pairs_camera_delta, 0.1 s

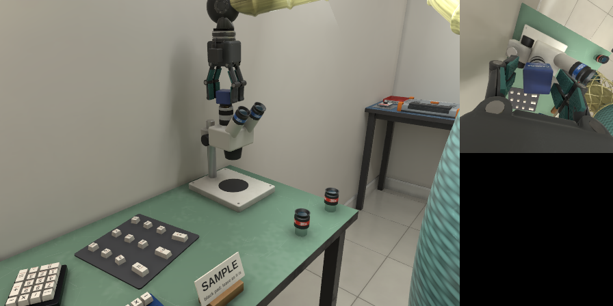R -14 -165 905, 1 93 36, 80 20 -56, 72. Camera 465, -2 -94 -35

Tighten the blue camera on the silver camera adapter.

position x=+1 y=+0 z=+0 rotation rx=-0.3 ry=-12.6 rz=-4.8 grip=-33
